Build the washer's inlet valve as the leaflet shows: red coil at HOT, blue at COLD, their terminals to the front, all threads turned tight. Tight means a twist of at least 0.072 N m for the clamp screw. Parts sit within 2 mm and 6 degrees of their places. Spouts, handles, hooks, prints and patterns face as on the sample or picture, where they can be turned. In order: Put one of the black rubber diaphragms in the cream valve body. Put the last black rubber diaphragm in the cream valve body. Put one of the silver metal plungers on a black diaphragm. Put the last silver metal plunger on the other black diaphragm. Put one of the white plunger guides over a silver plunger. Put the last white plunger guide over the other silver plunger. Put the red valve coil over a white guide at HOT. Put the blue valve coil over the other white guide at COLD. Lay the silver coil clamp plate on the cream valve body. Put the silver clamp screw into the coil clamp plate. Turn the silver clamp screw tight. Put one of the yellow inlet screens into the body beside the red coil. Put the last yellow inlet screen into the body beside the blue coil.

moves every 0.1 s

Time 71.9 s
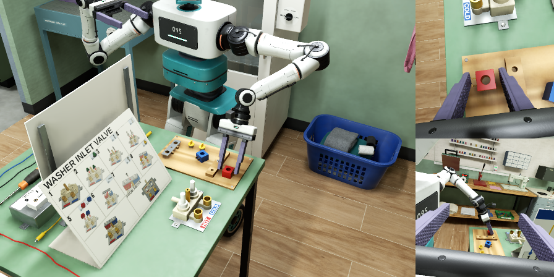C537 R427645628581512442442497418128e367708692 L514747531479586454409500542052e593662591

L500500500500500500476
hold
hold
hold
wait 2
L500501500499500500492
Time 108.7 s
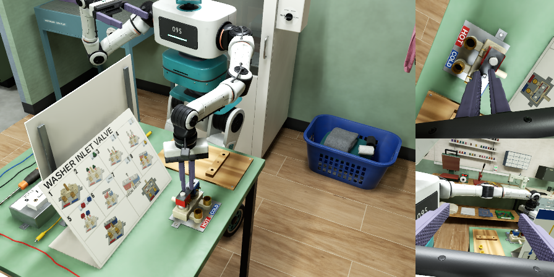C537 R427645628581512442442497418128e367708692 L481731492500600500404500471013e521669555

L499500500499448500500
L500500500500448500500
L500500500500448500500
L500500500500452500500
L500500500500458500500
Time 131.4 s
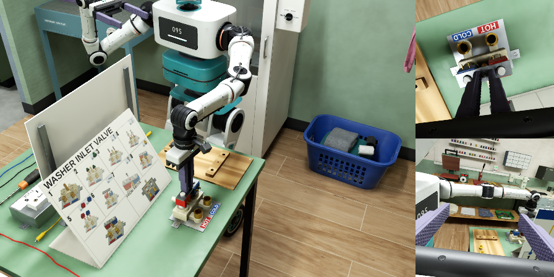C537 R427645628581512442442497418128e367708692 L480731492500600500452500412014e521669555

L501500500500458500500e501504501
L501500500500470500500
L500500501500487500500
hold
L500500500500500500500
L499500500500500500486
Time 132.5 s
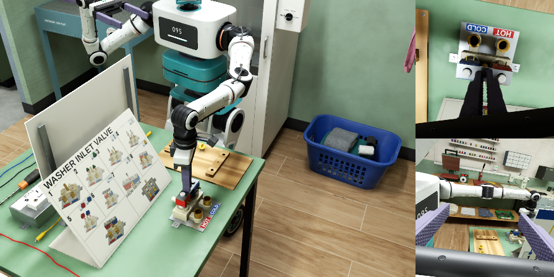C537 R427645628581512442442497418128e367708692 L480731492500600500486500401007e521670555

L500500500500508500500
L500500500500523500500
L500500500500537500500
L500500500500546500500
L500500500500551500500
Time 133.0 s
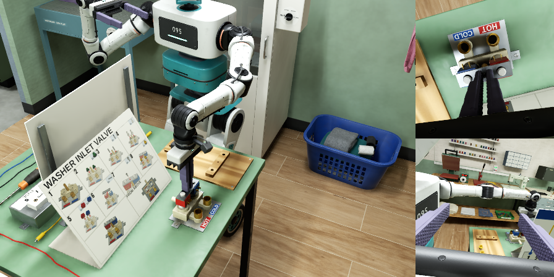C537 R427645628581512442442497418128e367708692 L481731492500600500439500421007e521670555

L500500500500552500500
L500500500500552500500
L500500500500552500500
L499500500500552500500
L499500499501552500500
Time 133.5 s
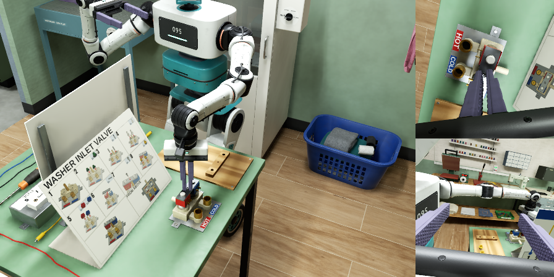C537 R427645628581512442442497418128e367708692 L481731492500600500400500508007e522669555

L499500499501552500500
L499500499500552501500
L499500500500552501500
L498500500500552501500
L498500500500553501500
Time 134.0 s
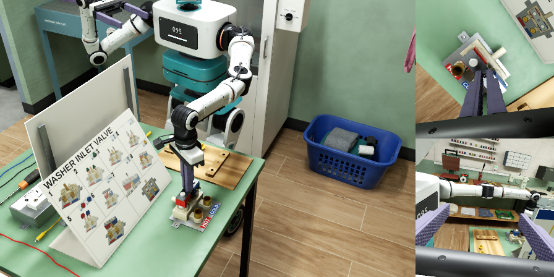C537 R427645628581512442442497418128e367708692 L481731492501600501453500588007e521669555

L498500500500553501500
L498500500500552501500
L498500500500552501500
L498500501501552500500
L498500501501552500500
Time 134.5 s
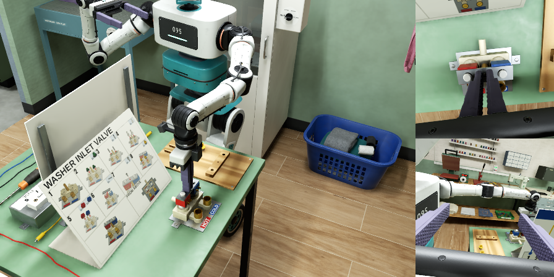C537 R427645628581512442442497418128e367708692 L481731492501600500548500587007e521668555

L498500501501553501500
L498500501501553501500
L498500502500552500500
L498500502500552500500
L499500502501549500500
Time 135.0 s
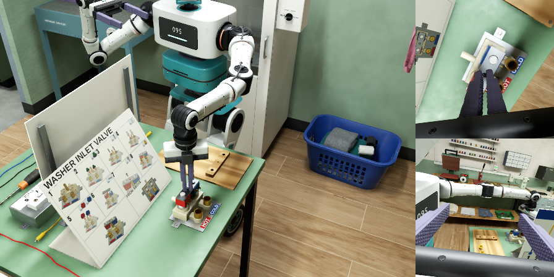C537 R427645628581512442442497418128e367708692 L481732492500600499600500506007e522668555

L499500502501542500500
L499499502501529500500
L499499502501514500500
hold
hold
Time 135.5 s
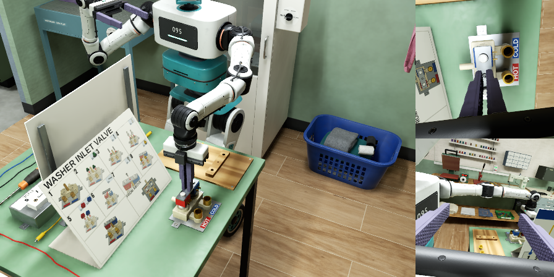C537 R427645628581512442442497418128e367708692 L481732492500600500593500462007e521668555

L499499501501500500510
L499499501501500500507
hold
hold
hold
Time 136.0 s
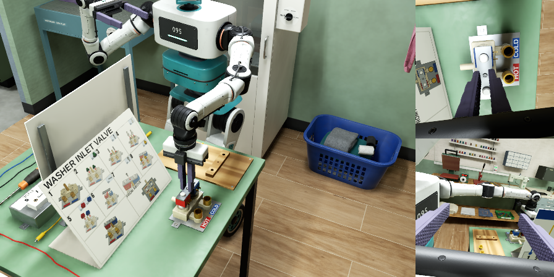C537 R427645628581512442442497418128e367708692 L480731492500600501592500462014e520668555

hold
L501501500
hold
L500501500500497501500
L500500500500485501500
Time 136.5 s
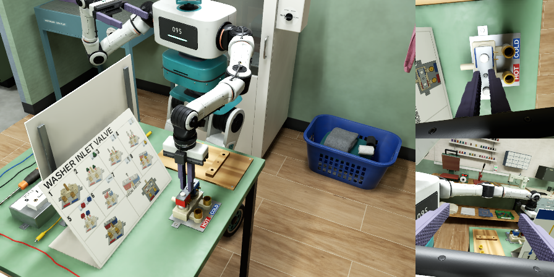C537 R427645628581512442442497418128e367708692 L480731492500600501593500464014e521668555

L500500500500472500500
L500500500500461500500
L500500501500454500500
L500500500500451500500
L500500500500451500500
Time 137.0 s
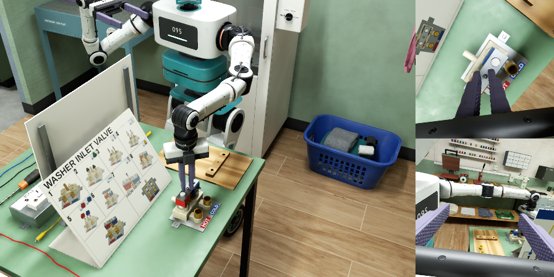C537 R427645628581512442442497418128e367708692 L481731492499600500593500537014e522668555

L500500500500451500500
L500500500501451500500
L500500500501451500500
L500500500500452499500
L500500500500452499500
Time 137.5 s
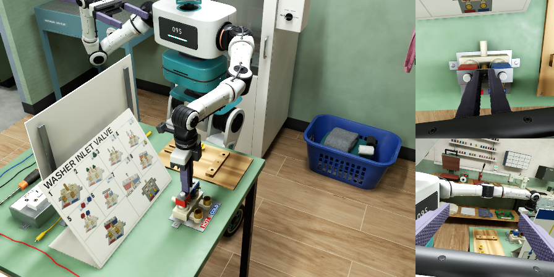C537 R427645628581512442442497418128e367708692 L481731492500600501526499597014e521668555

L499500500500451500500
L500500500500451500500
L501500500500451500500
L500500500500451500500
L500500500500452500500
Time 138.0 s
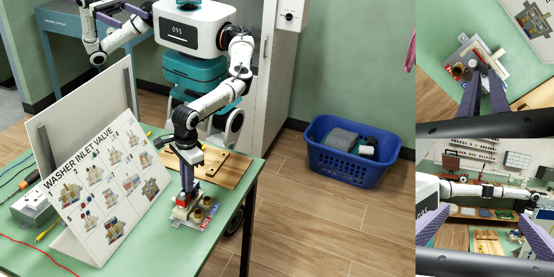C537 R427645628581512442442497418128e367708692 L481731492499600501437499578014e521669555

L500500500500457500500
L500500500500465500500
L500502500500480500500
L500503500
hold
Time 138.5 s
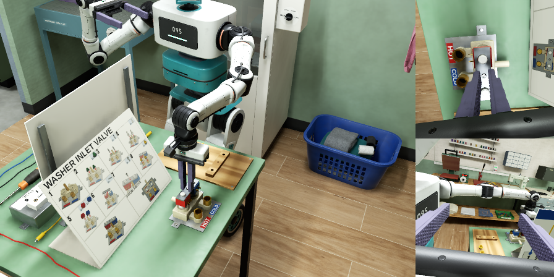C537 R427645628581512442442497418128e367708692 L481732492499600500407499536014e522669555

hold
L500502500500500500486
hold
hold
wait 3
L499502500501508500500
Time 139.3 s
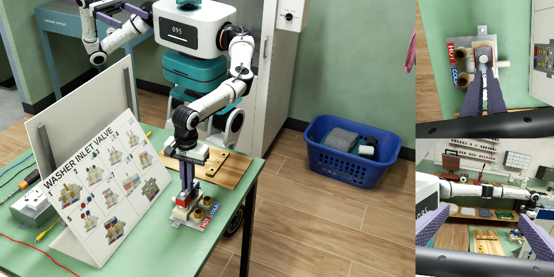C537 R427645628581512442442496418128e367708692 L481732492499600500407499536007e522669555

L499502500501522500500
L499502500500535500500
L499502500500544501500
L499502501500549501500
L499502501500550500500
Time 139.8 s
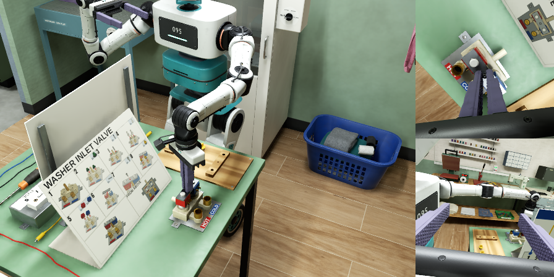C537 R427645628581512442442496418128e367708692 L481732492500600500449500586008e522669555

L498502501501550500500
L498502501501550500500
L499502501500550501500
L499502501501550501500
L500502501501550500500
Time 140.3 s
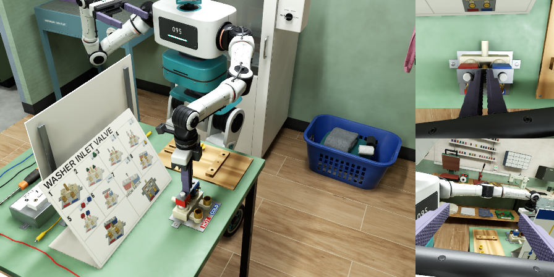C537 R427645628581512442442496418128e367708692 L481732492499600501538500592008e521668555

L500502500500550500500
L500502500500550500500
L500502500500549500500
L500502500500549500500
L499502500500550501500
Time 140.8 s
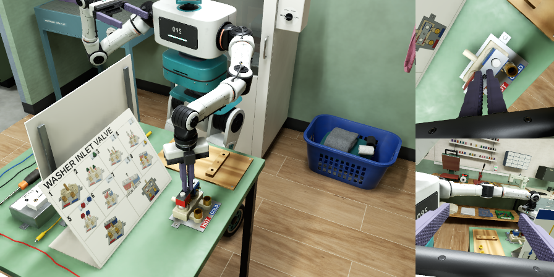C537 R427645628581512442442496418128e367708692 L481732493500600500597500524008e522668555

L499502500500547501500
L499502499500540500500
L499502499500528500500
L499502500500513500500
hold
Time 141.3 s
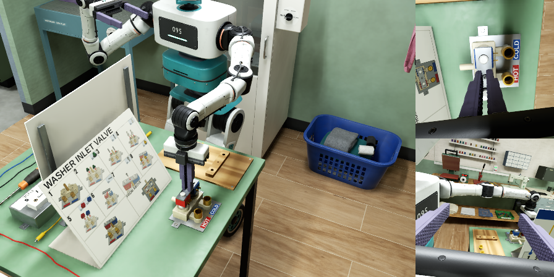C537 R427645628581512442442496418128e367708692 L481732492500600500593500464007e522668555

hold
L498500500
L498499500501500501510
L498499500500500501506
L498499500500500500500
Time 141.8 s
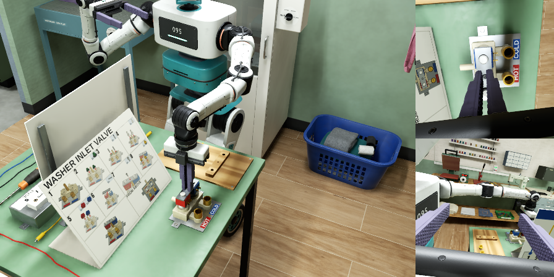C537 R427645628581512442442497418128e367708692 L481732492500600500593500463007e522668555

hold
hold
hold
L501499500500500501510
L501494500
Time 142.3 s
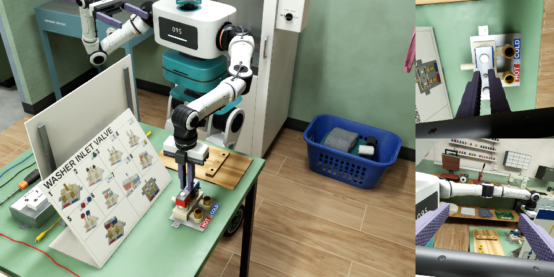C537 R427645628581512442442497418128e367708692 L481731492499600501593501463013e522668555

L500489502500498500500
L501485507501492499500
L502486513501484499500
L503493522501475500500
L504501528502469500500
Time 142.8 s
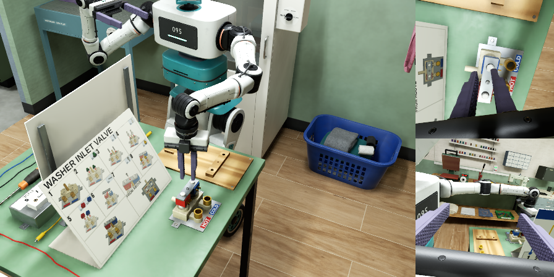C537 R427645628581512442442497418128e367708692 L481726500500600501600500492023e529666555

L505505531503466500500
L504506532503464500500
L504506532503464501500
L503506532503464502500
L503506531503464502500
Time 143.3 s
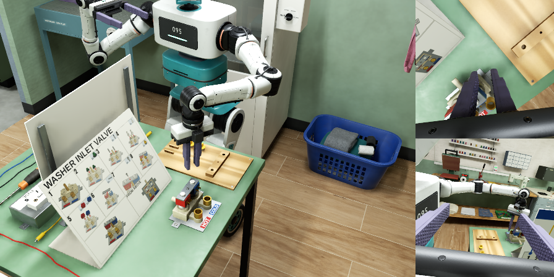C537 R427645628581512442442497418128e367708692 L484729518496600504582501557023e546670557

L504506531503464502500
L503505531503464502500
L503505531503464502500
L503506530502464502500
L503506530502464502500
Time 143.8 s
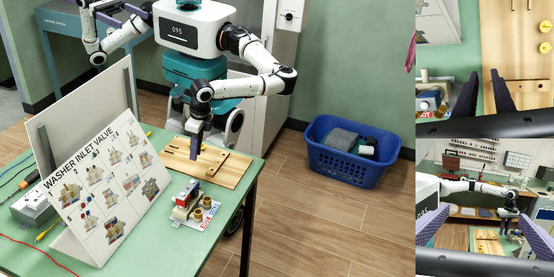C537 R427645628581512442442497418128e367708692 L485732535489599502528501596023e560672562

L503505530501464503500
L504505529501465503500
L504506529501465503500
L504506529500464502500
L504506529500464502500
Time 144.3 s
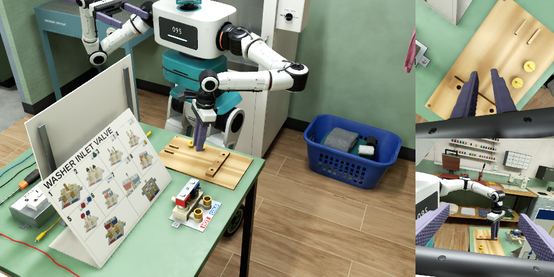C537 R427645628581512442442497418128e367708692 L487735551486599493461501592023e571672568

L504505529500464502500
L505505529499464502500
L505506528499465502500
L505508524499470502500
L503509519499477501500
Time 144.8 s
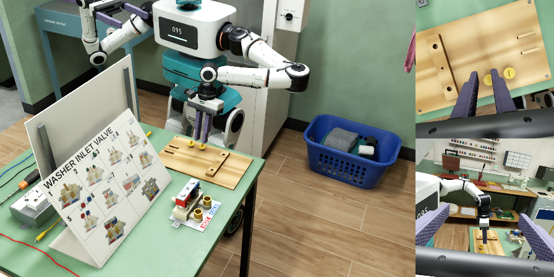C537 R427645628581512442442497418128e367708692 L490738566489598482415500552023e572673569

L502507511500486500500
L501506505501494500500
L501504502501498500500
hold
hold
hold
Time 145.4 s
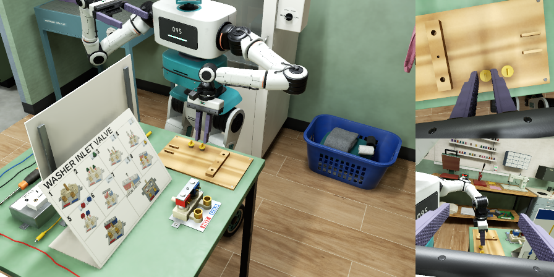C537 R427645628581512442442497418128e367708692 L490741568491598482410500544023e571675569

L499504499
L499508499499501500500
L500513500
L500515500499501500500
L500512500
